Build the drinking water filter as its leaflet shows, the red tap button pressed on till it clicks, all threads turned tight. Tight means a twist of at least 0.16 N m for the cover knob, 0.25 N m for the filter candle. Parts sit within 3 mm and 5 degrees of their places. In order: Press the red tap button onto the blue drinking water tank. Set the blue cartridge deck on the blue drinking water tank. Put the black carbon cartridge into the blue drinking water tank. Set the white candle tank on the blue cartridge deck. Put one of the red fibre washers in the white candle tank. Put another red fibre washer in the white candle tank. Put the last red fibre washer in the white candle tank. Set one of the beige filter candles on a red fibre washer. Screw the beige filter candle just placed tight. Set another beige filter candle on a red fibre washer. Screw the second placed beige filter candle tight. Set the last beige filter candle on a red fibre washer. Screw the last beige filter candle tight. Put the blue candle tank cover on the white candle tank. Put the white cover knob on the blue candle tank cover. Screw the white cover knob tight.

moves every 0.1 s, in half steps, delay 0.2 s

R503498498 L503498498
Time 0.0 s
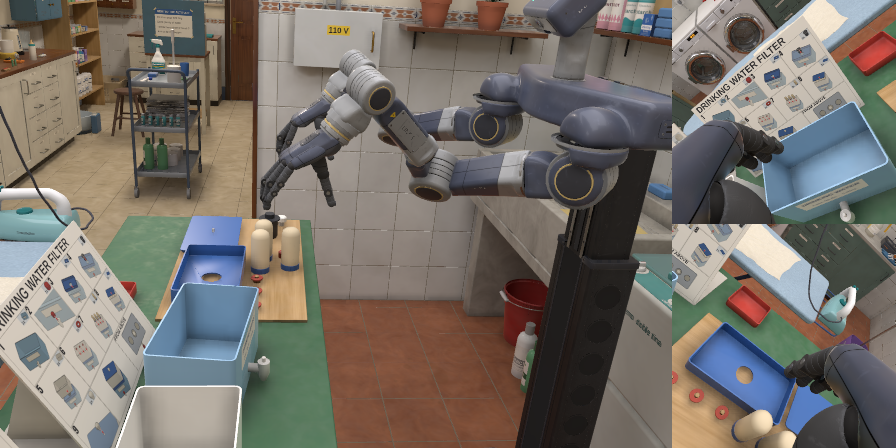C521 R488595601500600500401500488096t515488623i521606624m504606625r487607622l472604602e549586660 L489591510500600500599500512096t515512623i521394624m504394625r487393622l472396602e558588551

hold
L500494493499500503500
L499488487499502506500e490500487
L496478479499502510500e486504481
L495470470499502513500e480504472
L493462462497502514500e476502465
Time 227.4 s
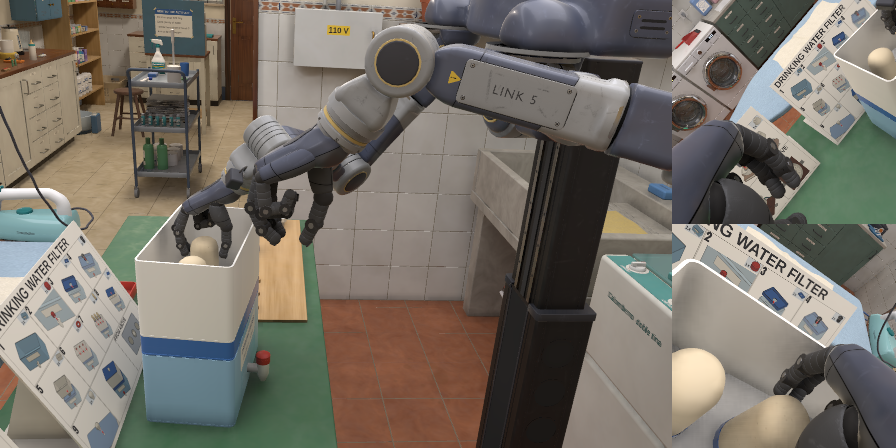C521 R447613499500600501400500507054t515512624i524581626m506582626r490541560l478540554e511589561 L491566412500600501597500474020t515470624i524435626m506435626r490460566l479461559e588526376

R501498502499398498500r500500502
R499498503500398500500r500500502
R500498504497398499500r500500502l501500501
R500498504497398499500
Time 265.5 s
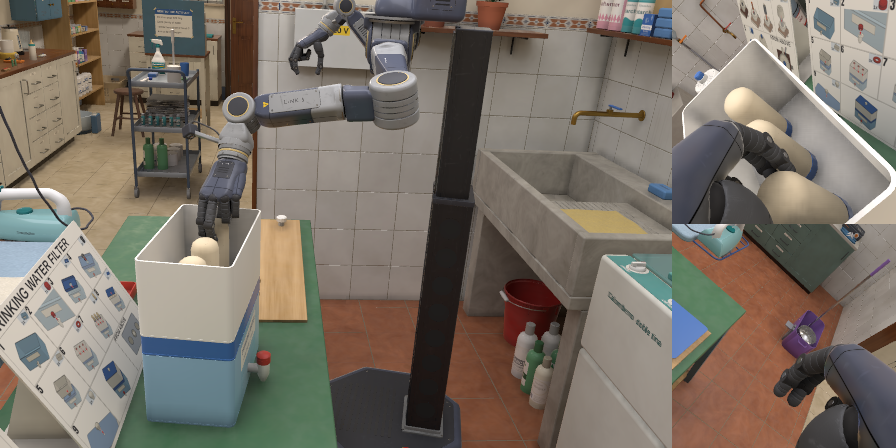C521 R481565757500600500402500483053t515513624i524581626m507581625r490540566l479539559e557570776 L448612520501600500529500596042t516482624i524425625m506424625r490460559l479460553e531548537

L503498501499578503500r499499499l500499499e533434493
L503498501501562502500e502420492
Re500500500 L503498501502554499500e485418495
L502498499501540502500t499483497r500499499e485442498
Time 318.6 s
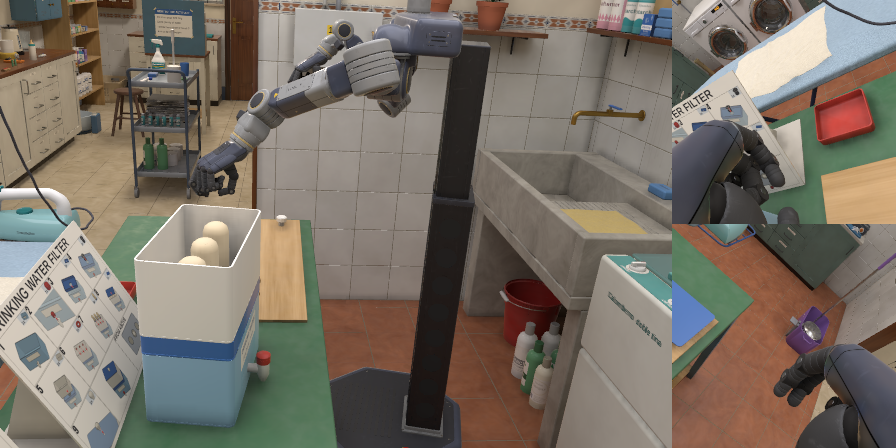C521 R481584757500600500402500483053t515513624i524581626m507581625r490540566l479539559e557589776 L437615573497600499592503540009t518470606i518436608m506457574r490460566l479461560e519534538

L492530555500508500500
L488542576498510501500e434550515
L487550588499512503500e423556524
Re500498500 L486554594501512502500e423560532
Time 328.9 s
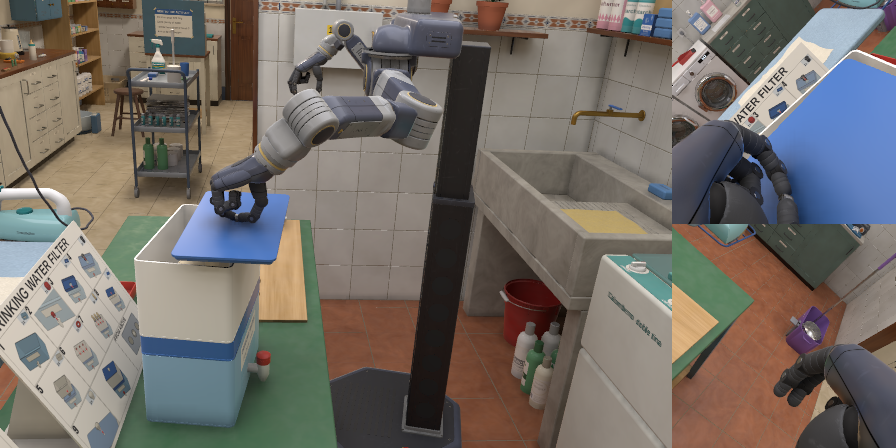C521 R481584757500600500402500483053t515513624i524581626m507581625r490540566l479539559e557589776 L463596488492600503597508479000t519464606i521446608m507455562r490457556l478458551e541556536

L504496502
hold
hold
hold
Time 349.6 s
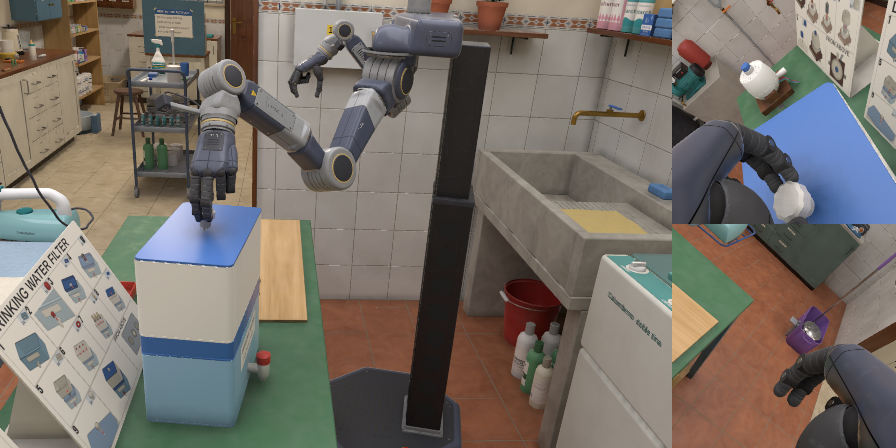C521 R481584758500600500401500483053t515513624i524581626m507581625r490540566l479539559e557589776 L448595500500600500496500600027t516474624i524432625m507431625r490457556l478458551e502590557

L504498500501508502500t501485496i499507498m500506498
L503500501501546502500t501483496i499508498m500507498
L503500501500586500500e549522491
L504500500500604500500t500486496i499507498m500506498
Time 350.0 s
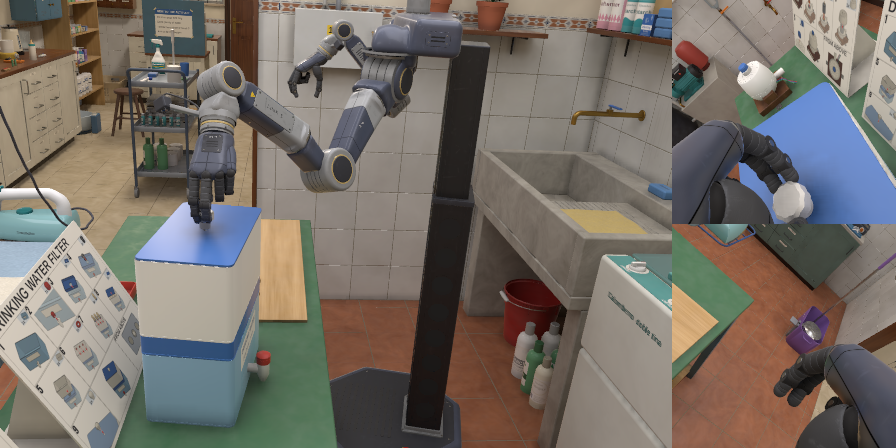C521 R481584757500600500402500483053t515513624i524581626m507581625r490540566l479539559e557589776 L447595500500600500499500600027t516474624i524432625m506432625r490457556l478458551e502590557

L503500498498610501500t500484496i498508498m500507498
L502500499499610503500
L502500499501610502500
L500500500501610502500
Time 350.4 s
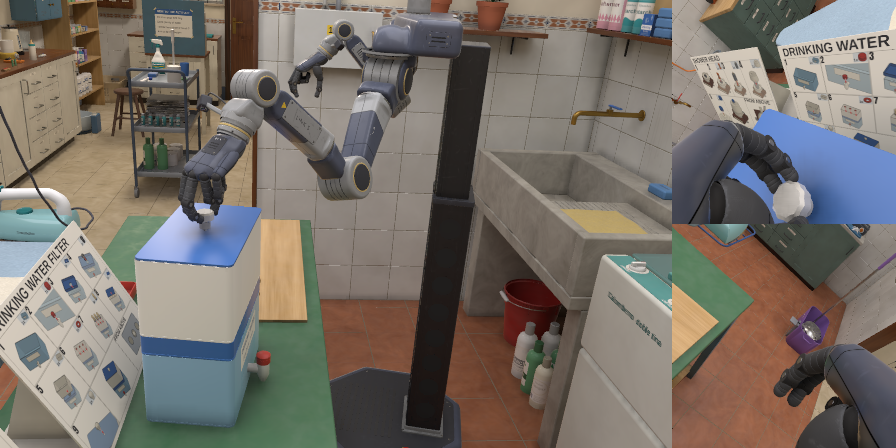C521 R481584757500600500402500483053t515513624i524581626m507581625r490540566l479539559e557589776 L448595500501600500566499575027t516473624i524432625m506432625r490457556l478458551e512594554

L500500500501602502500
L500498500499562503500
L501498502499522503500
hold
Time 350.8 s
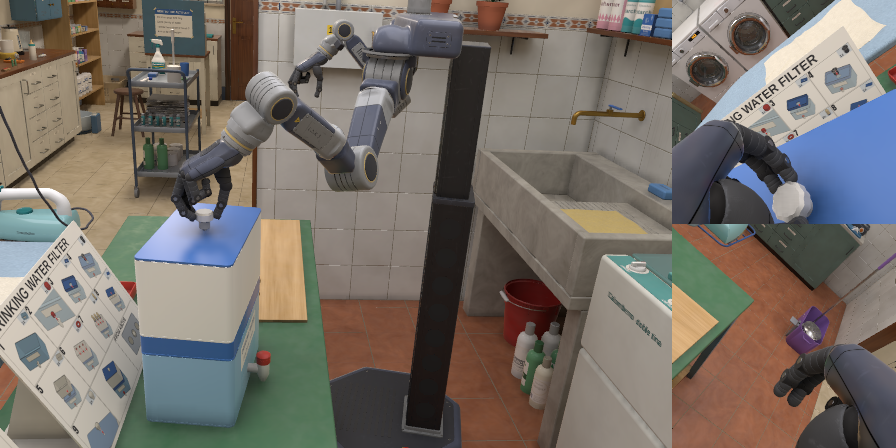C521 R481584757500600500402500483053t515513624i524581626m507581625r490540566l479539559e557589776 L448595499501600500600499504027t516473624i523432625m506432625r490457556l478458551e513584548

Lt499487496i500507498m500506498
Lt498489497i500506499m501505498
Lt499492498i500504499m500504499
L503498501500498500500t500497500i499501500m500501500
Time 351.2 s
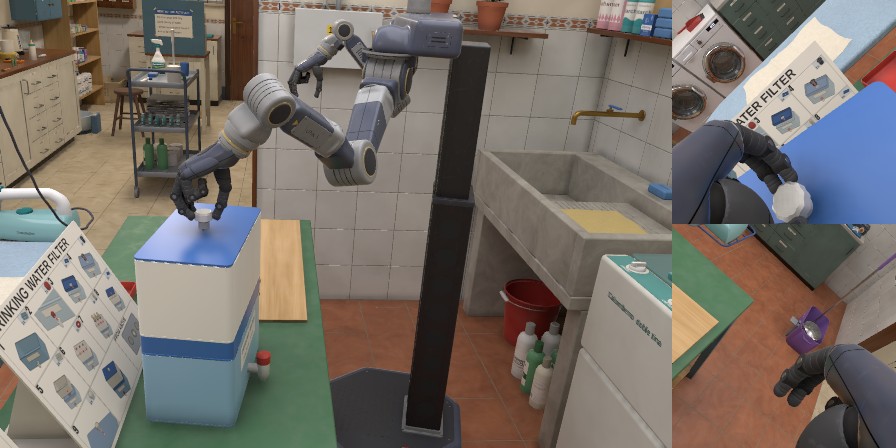C521 R481584757500600500402500483053t515513624i524581626m507581625r490540566l479539559e557589776 L447595499500600500600500495027t516473624i523432625m506432625r490457556l478458551e513583547

Lt501500500i499499500m499500500
L503500501500494500500t501502500i499498500m500498500
L503500501500484500500t501503500i500497500m500497500
L503500501500450500500t501503500i500496500m500496500e514530515
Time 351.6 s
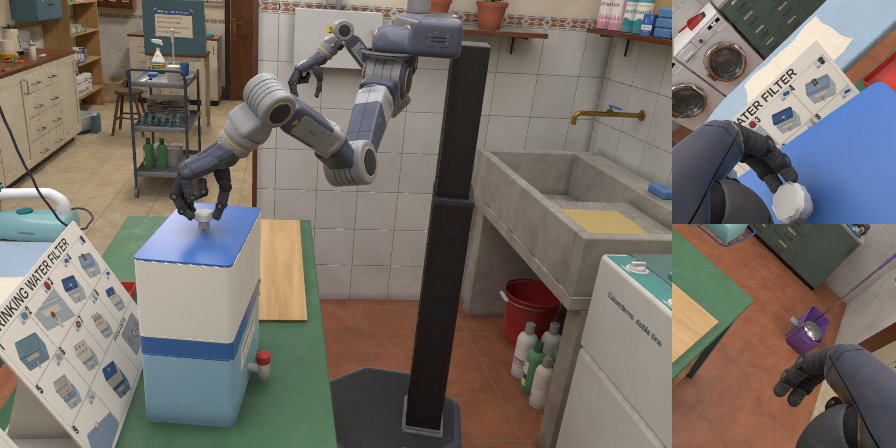C521 R481584757500600500402500483053t515513624i524581626m507581625r490540566l479539559e557589776 L447595499500600500600500495029t515475625i523431625m506431625r490457556l478458551e513583547

L503500501500414500500m500498500
L504498502500396500500t500503500i500499500m500499500r500500503l500501501
L502496503500394500500t499502500r500502506l501502505
L501496502500394500500r500504505l500502504
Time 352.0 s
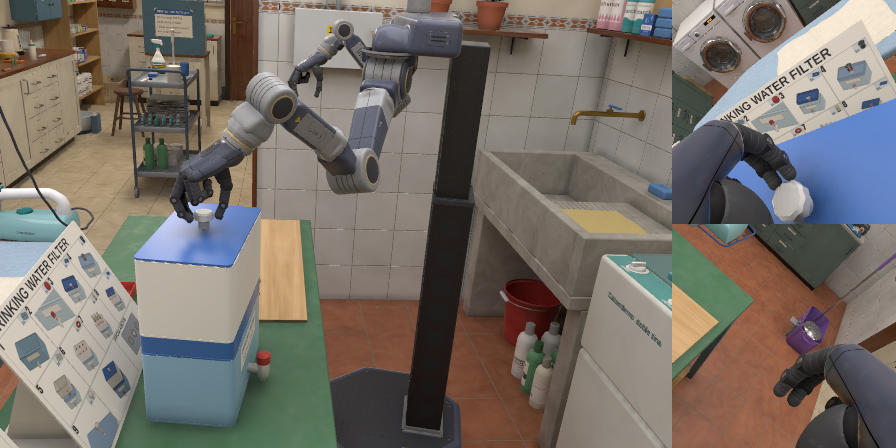C521 R481584757500600500402500483053t515513624i524581626m507581625r490540566l479539559e557589776 L447596499500600500595500532036t516478624i523427625m506427625r490457556l478458551e515589550

L500498500499394498500m501499500r500502505l501501506
L500500500501392497500r500499503
L503498501502392499500r500499503l501500503e442470506
L503498501499392498500r500500502
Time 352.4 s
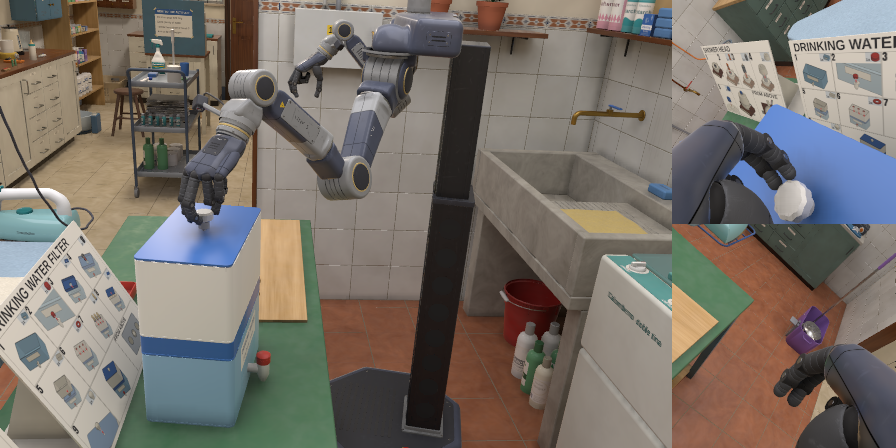C521 R481584757500600500401500483053t515513624i524581626m507581625r490540566l479539559e557589776 L447595499499600500542500591038t515480624i523427625m506427625r490460562l478460556e509593556

L503498501499400498500t500495500i501504500m500504500r500501502l500501501
L501496502501438497500i501510500m500511500
L501496502501476497500t500495500i500505500m500505500
L503498501500496500500t500501500i500502500m500505500
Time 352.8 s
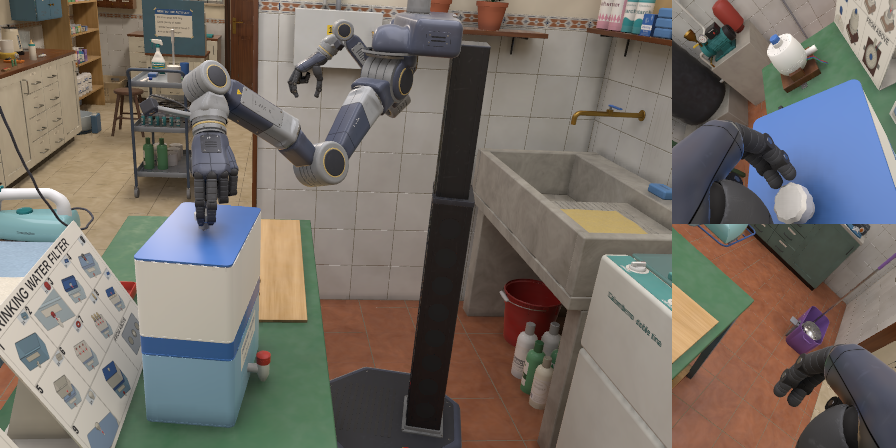C521 R481584757500600500402500483053t515513624i524581626m507581625r490540566l479539559e557589776 L447595499499600500472500596038t515480624i523427625m507426625r490459565l479461559e496586557

L504498502500510500500t501495499i499502499m500502499
L503500501500548500500t501488497i499506498m499505498r500500498l500499498
L503500501500588500500t501481495i499509498m499507497r500500497l501500497e560544491
L504498502500606500500r500500497l501499497
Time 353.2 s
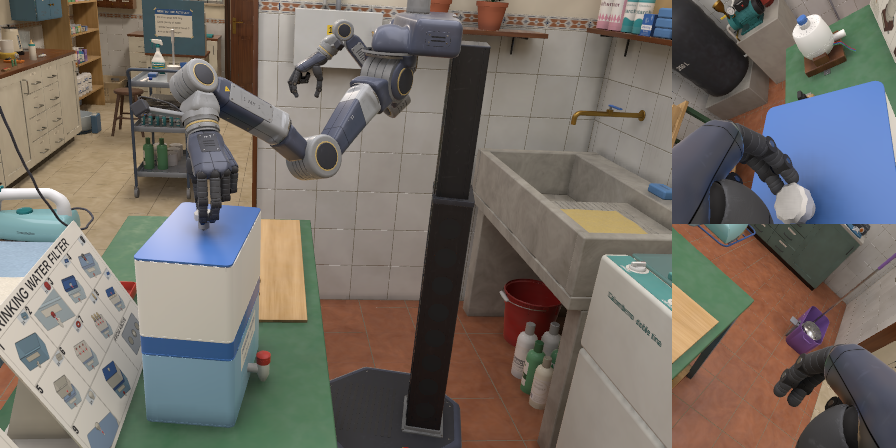C521 R481584757500600500402500483053t515513624i524581626m507581625r490540566l479539559e557589776 L447595499500600500457500590030t515477625i524432626m507433626r490460566l479461560e494584557

L503498501500610500500i499509498r500500497l501499497
L503498501501610502500i498510497m500507497r500500497
L503498501501610502500r500500497l500500498e546502483
L503498501501610502500r500500497l500500498
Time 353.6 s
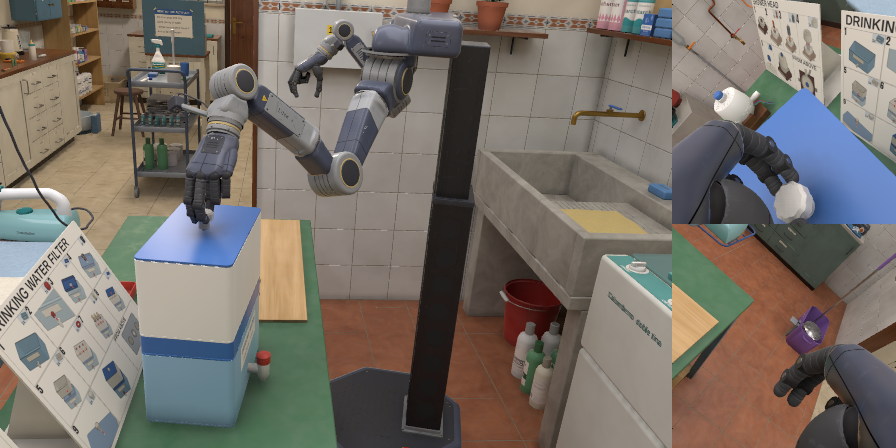C521 R481584757500600500402500483053t515513624i524581626m507581625r490540566l479539559e557589776 L447595499501600500529500596027t516475624i524432626m506434625r490460562l479460556e507593556

L504498502501610502500
L504498502501610502500r500499497l500499498
L502498503501602502500
L502496503501562502500
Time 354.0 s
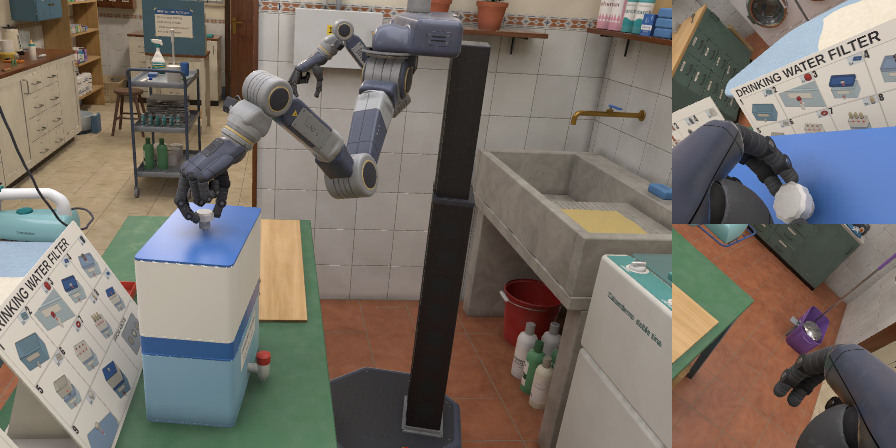C521 R481584757500600500402500483053t515513624i524581626m507581625r490540566l479539559e557589776 L447595499501600500591499542027t515475624i523433625m506434625r490460559l479460553e515590551

L502496503501522502500t500484496r500499499l500499499
hold
hold
Lt500487497i499507498m500505498r500499499
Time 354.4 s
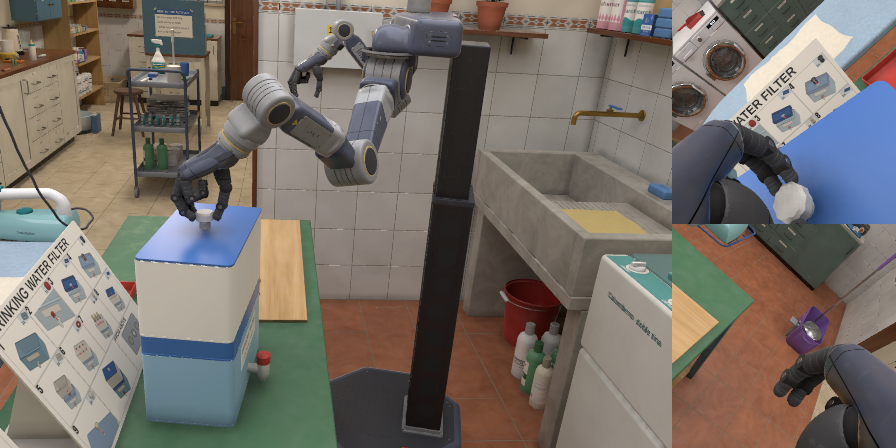C521 R481584757500600500402500483053t515513624i524581626m507581625r490540566l479539559e557589776 L447595499500600500600500495027t515475624i523433625m506434625r490459557l478459552e514582547

L504498502500498500500t500496499i500502499m500502499r499500500
L504498502500494500500t500501500i500499500m500499500r500501500
L504496502500484500500t500502500i500498500m500498500
L504498502500450500500t501503500i500497500m500497500
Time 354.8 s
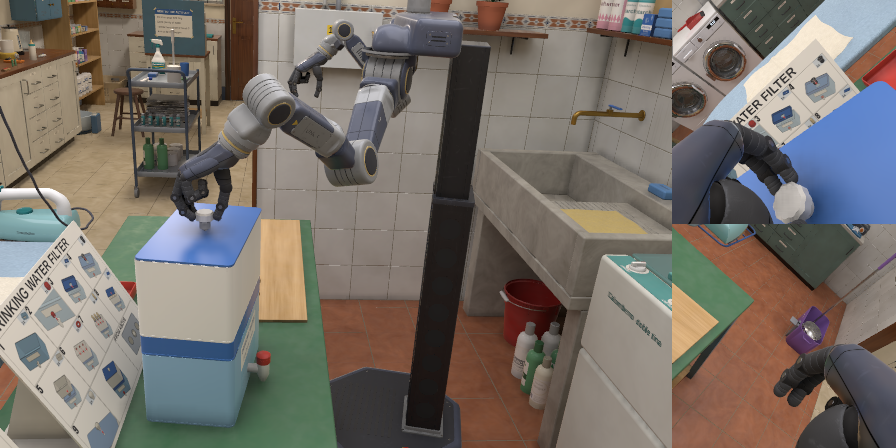C521 R481584757500600500402500483053t515513624i524581626m507581625r490540566l479539559e557589776 L447595499500600500600500496028t515476624i524432625m506433625r490458556l478458551e514582547

L503498501500412500500t501504500i500496500m500497500
L501498502500396500500t500502500m500496500r500500501l500500501e502546529
L501498502500394500500t500501500r500500503l501502503
L501498502500394500500i500499500r500501503l501503504
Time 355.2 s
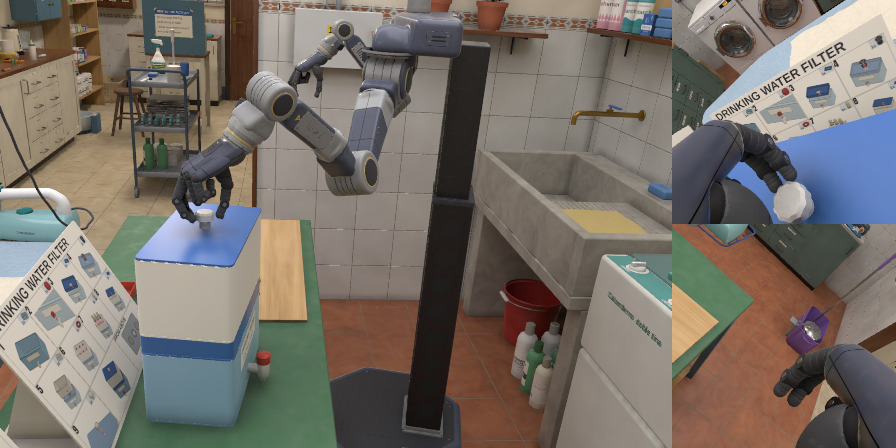C521 R481584757500600500401500483053t515513624i524581626m507581625r490540566l479539559e557589776 L448595499500600501591500542036t515480624i524428625m506429625r490459556l478458551e515589551

L501498502499394498500m501499500r500501506l500501504
L501498502499392498500l500501503
L500498500499392498500r500501503e442468506
L502498499501394497500r500500502l500500502
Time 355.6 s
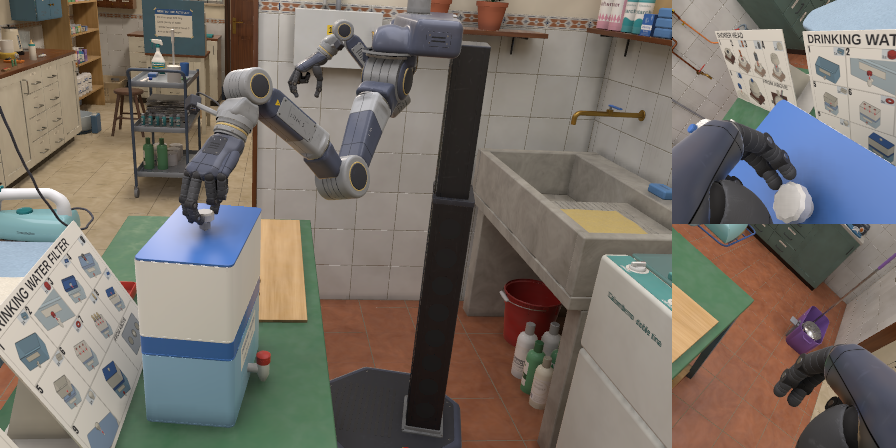C521 R481584757500600500402500483053t515513624i524581626m507581625r490540566l479539559e557589776 L448595499499600501542500591038t515480624i524427625m506427625r491460561l479461555e510593555

L503498501501400497500t500496500i500504500m500504500r499500503l500500503
L502498503499436498500t500493500i500508500m500507500
L503498501499476498500t500495500i500502500m500502500r500499501l501500501
L504498500t501490498i499503499m500504499r500499498l501499498
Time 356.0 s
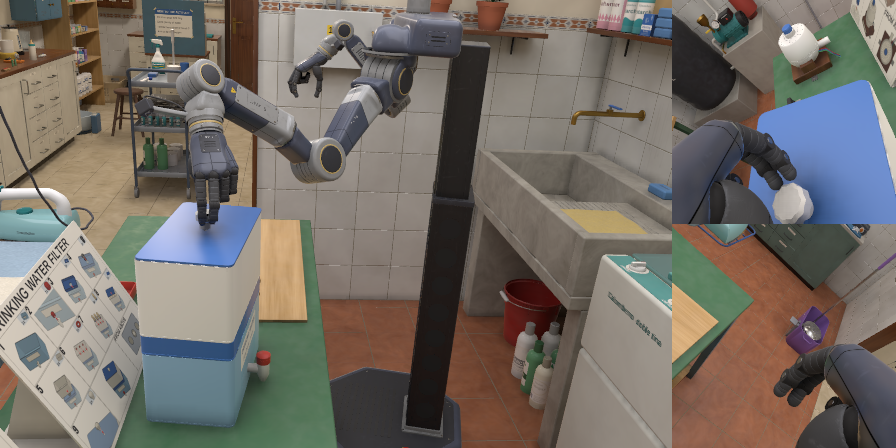C521 R481584757500600500402500483053t515513624i524581626m507581625r490540566l479539559e557589776 L447595499499600500459500591034t515478624i524429625m507429625r490460566l478461559e496585557

L504498502500510500500t502484496i499505498m499506498r500500497
L503498501500550500500t501485496i499506499r500500497l501500497
L504498500500588500500t500485496i499508498m500508497r500500497l500500498e560542491
L504498500500606500500r500500497l500500498
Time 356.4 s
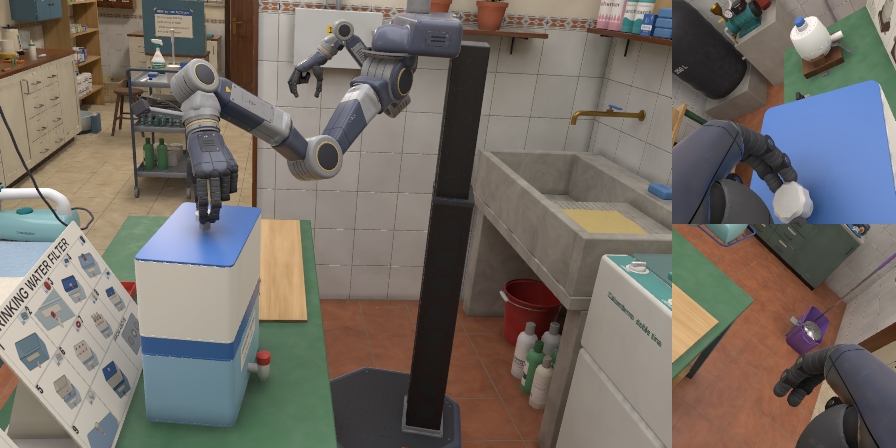C521 R481584757500600500401500483053t515513624i524581626m507581625r490540566l479539559e557589776 L447595500500600500462500592028t516474624i523431625m506431625r490460564l479460557e495584557

L503498501501610502500r500500497l500500498
L503498501501610502500r500500497l500499498
L503498501500610500500
L501498502498610501500r500499497l500499498e536488475
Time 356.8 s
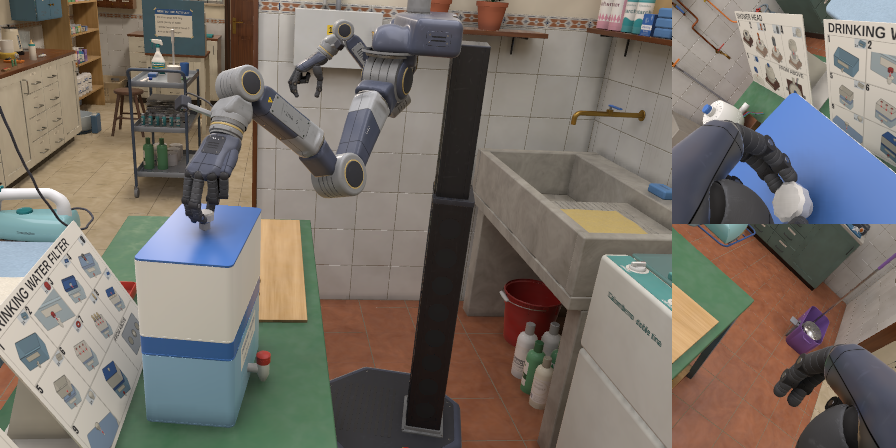C521 R481584757500600500402500483053t515513624i524581626m507581625r490540566l479539559e557589776 L447595499500600501539499592027t516474624i523431625m506431625r490460560l479460555e508592556

L501498502501610502500
L503498501501610502500
L503498501502604503500t499485496r500499499l500499498
L503498501502564503500
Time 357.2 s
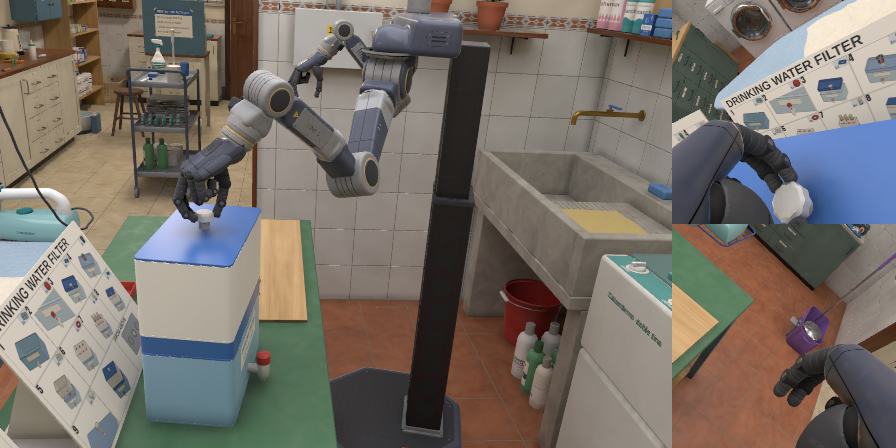C521 R481584757500600500402500483053t515513624i524581626m507581625r490540566l479539559e557589776 L447595499501600500594499533027t516474624i523432625m506431624r490459557l478459552e515590551

L503496501499522503500
Lr499499499
hold
hold
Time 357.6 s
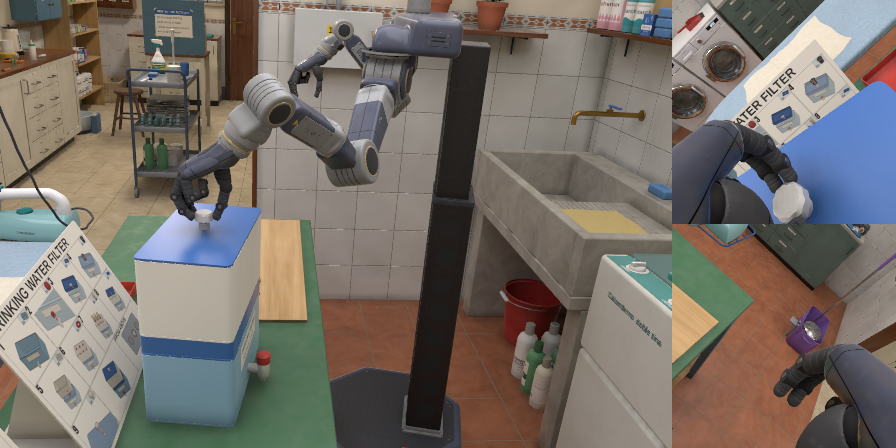C521 R481584757500600500402500483053t515513624i524581626m507581625r490540566l479539559e557589776 L447595499500600500600500495027t515474624i523432625m507431625r490458556l478458551e514582546

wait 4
Lt500492498i500504499m500504499
L502496503500498500500t501500500i500501500m500501500
L502496503500494500500t500501500i500498500m500499500
L504496502500486500500t500502500i500497500m500497500
L503498501500450500500t500502500i500497500m500497500
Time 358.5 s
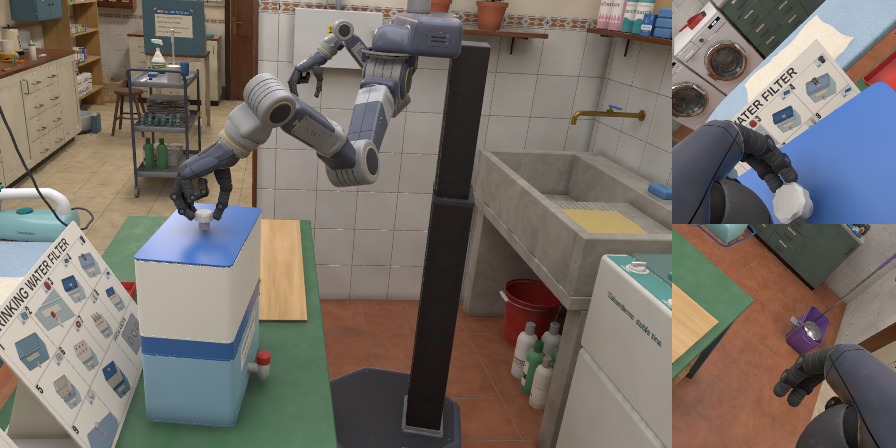C521 R481584757500600500402500483053t515513624i524581626m507581625r490540566l479539559e557589776 L447595499500600500600500496029t515475624i523431625m507431625r490458556l478458551e514583546

L503500501502412499500
L502498503500398500500t500503500r500500503l500501503
L502498503500394500500i500499500m500499500r500501504
L501498502500394500500t500502500r500502507l501502506e477514519
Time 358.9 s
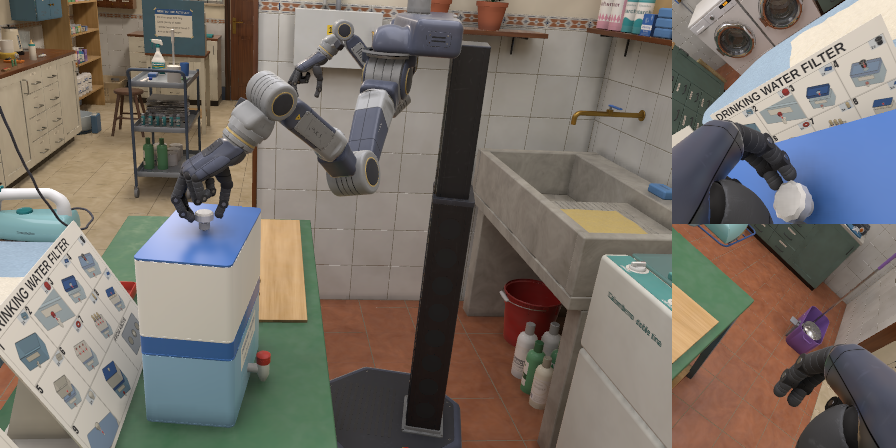C521 R481584757500600500402500483053t515513624i524581626m507581625r490540566l479539559e557589776 L448595499500600501591500542035t515477624i523428625m507428625r490458556l478458551e515589550

L500500500499394498500i500499500m500499500l501501503
L502500499499392498500r500500503l500500503
L503498501500392500500r500500502l500500502
L503498501502394499500r500500502e437456504
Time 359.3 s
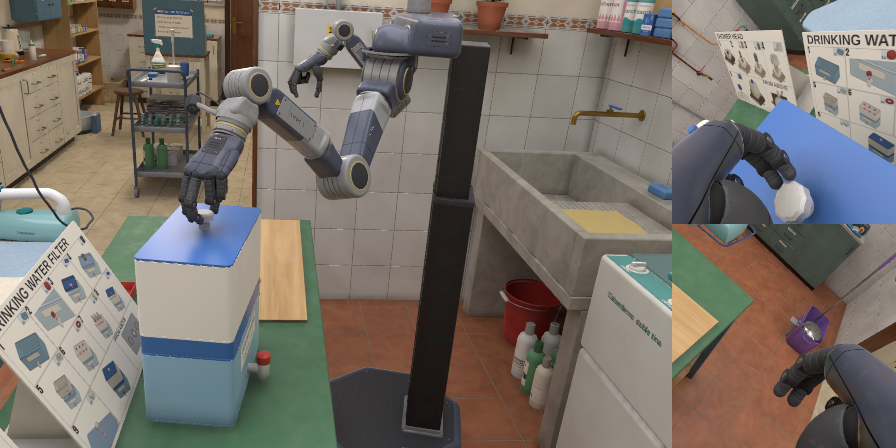C521 R481584757500600500402500483053t515513624i524581626m507581625r490540566l479539559e557589776 L447595500500600500542500591038t515479624i523427625m507427625r490460563l478460556e510593555

L503498501501400497500t500496500i500503500m500504500r500500502l501501502
L503498501499436498500t500490500i500510500m500510500l501501502
L503498501499478498500t500496500i500501500m500502500l501500501
Lt500502500i500499500m500501500
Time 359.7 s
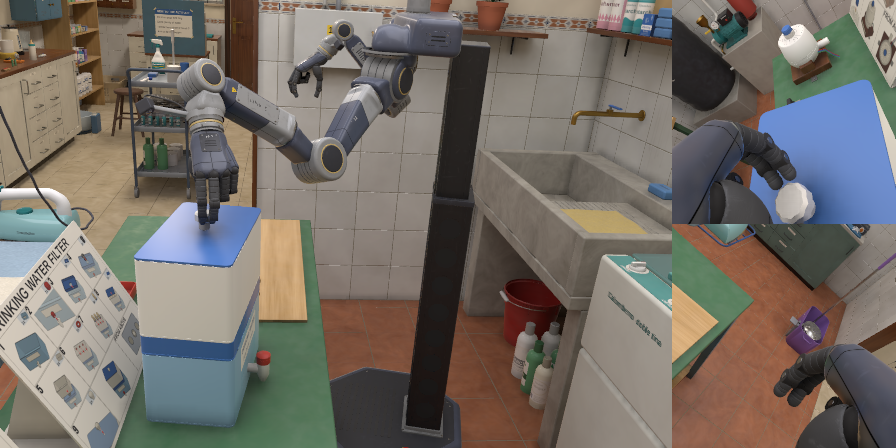C521 R481584757500600500401500483053t515513624i524581626m507581625r490540566l479539559e557589776 L447595499499600500459500591034t515477624i523429625m507429625r490459565l478461559e497585556

L504500502502510499500t501494499i500501500m500502499
L503500501500548500500t501487497i499506499m499507498r500500497l500500497
L503500501500588500500t501483496i499509498m499508497
L503500501500606500500m500508497r500500497e567542491
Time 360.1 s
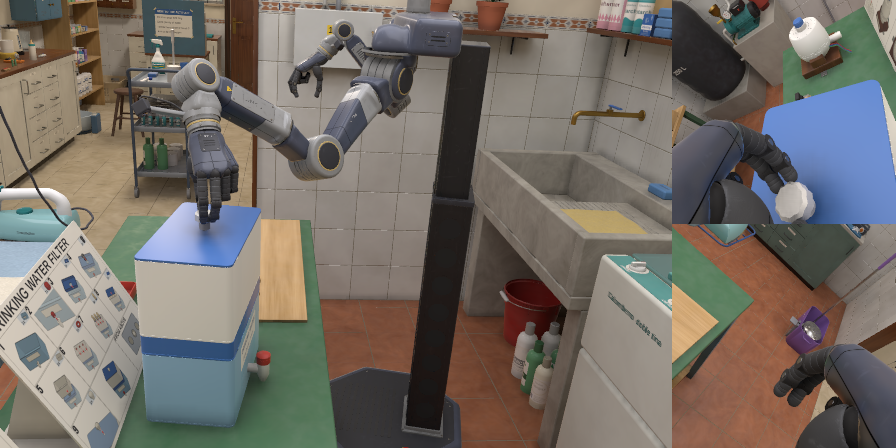C521 R481584757500600500402500483053t515513624i524581626m507581625r490540566l479539559e557589776 L447595500500600500463500593029t515475624i524430625m507431625r490459566l479461559e495584557

L503500501501608502500i499509498m500508497r500500497l501499498
L503498501501610502500l501499498
L503500501500610500500r500500497l501499498
L501500502499610503500m500508498r500499497l500500498
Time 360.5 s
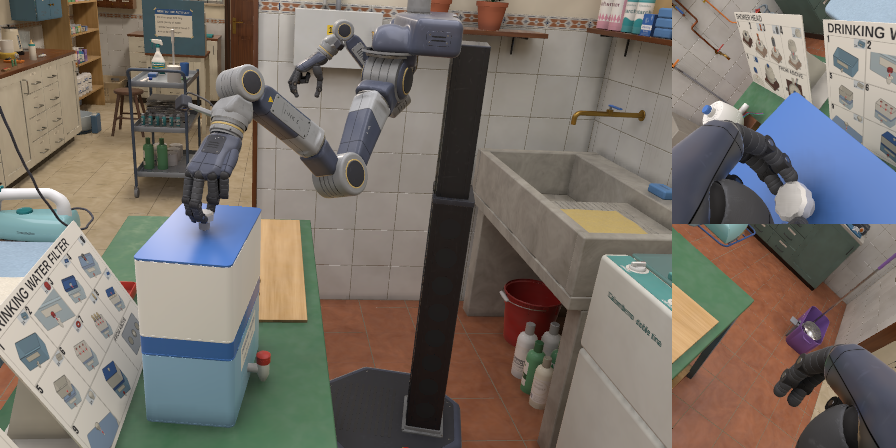C521 R481584757500600500402500483053t515513624i524581626m507581625r490540566l479539559e557589776 L448595499500600501539499592027t516474624i524431625m506432625r490459561l479460555e508592555

L501498502501610502500
L501498502501608502500t500484496r500499497l500500498
L502498503501600502500
L504498502499564503500e499460475
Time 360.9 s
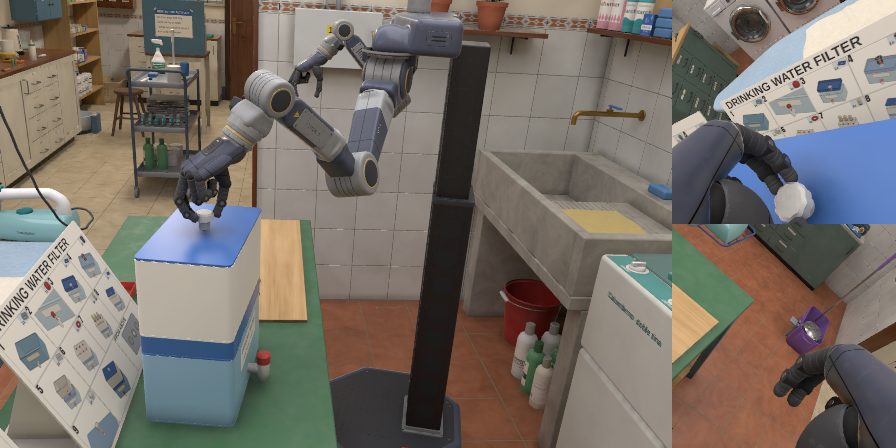C521 R481584757500600500402500483053t515513624i524581626m507581625r490540566l479539559e557589776 L447595499501600500595499533027t515474624i523432625m506433625r490459558l479460553e515590551

Lr500499499l500499499
hold
hold
Lt501488497i499506499m500506498
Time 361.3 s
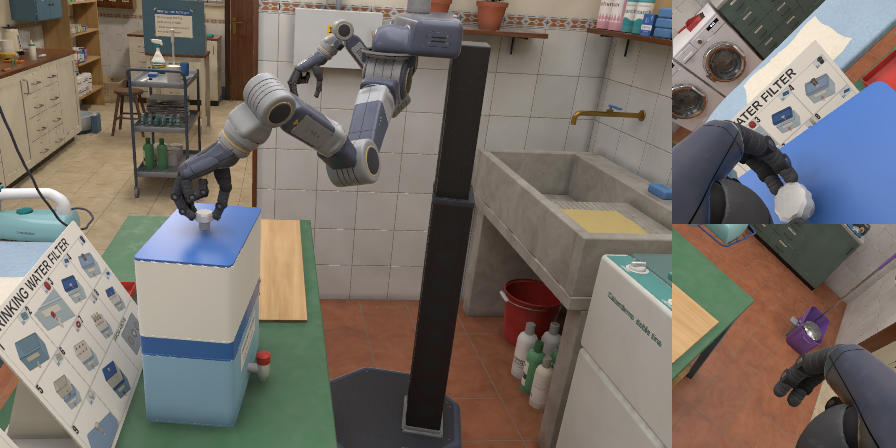C521 R481584757500600500402500483053t515513624i524581626m507581625r490540566l479539559e557589776 L447595499500600500600500495027t515474624i523432625m506433625r490458556l478459551e514582546

L501498502500498500500t500496499i500502499m500502499
L501498502500494500500t500501500i500499500m500499500
L502498503500486500500t500502500i500498500m500498500
L504500502500450500500t500503500i500497500m500497500
L503500501500412500500t500504500i500496500m500496500
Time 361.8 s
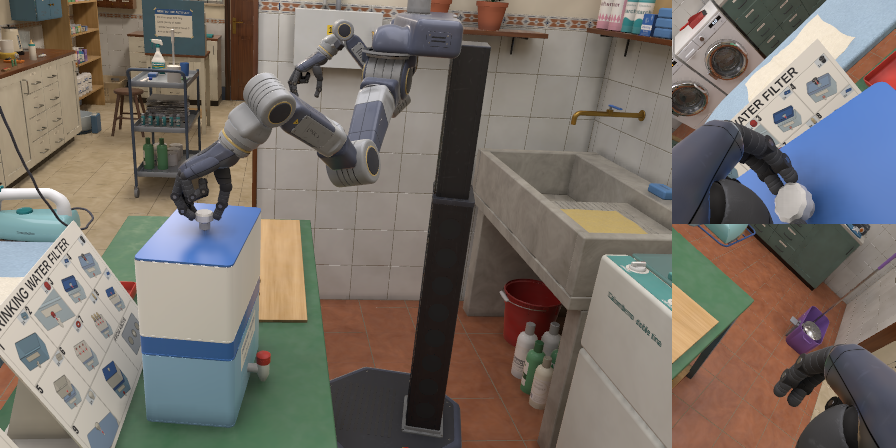C521 R481584757500600500402500483053t515513624i524581626m507581625r490540566l479539559e557589776 L447595499500600500600500497029t514475624i524431625m506432625r490458556l478458551e514583546

L503498501500396500500
L502496503500394500500i500499500m500497500r500501502l500501502
L501498502500394500500t501501500r500501504l500501503
L500498500500394500500r500501503l501503504e464498513
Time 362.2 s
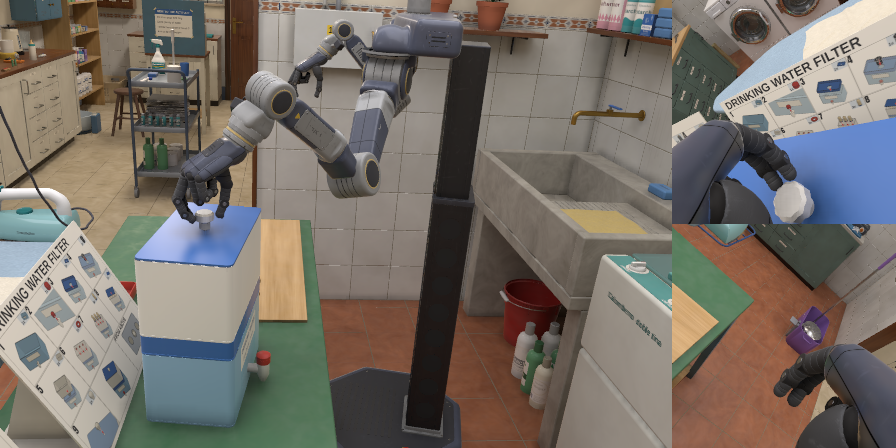C521 R481584757500600500402500483053t515513624i524581626m507581625r490540566l479539559e557589776 L448595499500600500586500551037t514479624i524427625m506428625r490458556l478458551e515591552

L502498499499394498500i500499500r500501506l501501505
L502500499501394497500
L503498501501394497500r500501504l500500503
L503498501499400498500t500496500i500504500m500504500r500500503l500500502e434448504
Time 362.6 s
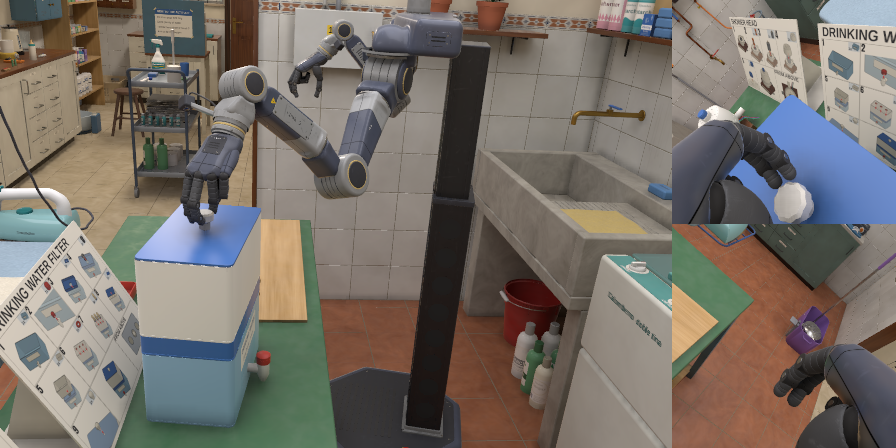C521 R481584757500600500402500483053t515513624i524581626m507581625r490540566l479539559e557589776 L448595499499600501523500597039t515480624i524427625m506426625r490459561l479461556e508592555

L503498501499436498500t500492500i500508500m500508500
L503498501499476498500t500495500i500502500m500502500r500500501
Lt500501500i500502500m500502500
L504498500500510500500t501497499m500502499
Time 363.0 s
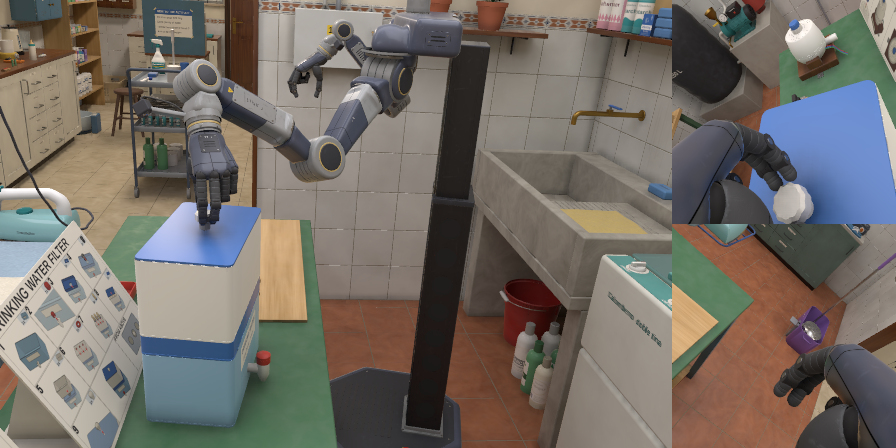C521 R481584757500600500402500483053t515513624i524581626m507581625r490540566l479539559e557589776 L447595500499600500457500590032t515476624i524430625m506430625r490460566l479461559e496584557

L503498501500548500500t501490498i499506499m500506498r500500498l500500498
L503500501500588500500t501483496i499508498m500508497r500500497l501500497
L503498501500606500500i499508498m500508498r500500497
L503498501500608500500t500484496i499508498m500508498r500500497l501499498e564530489
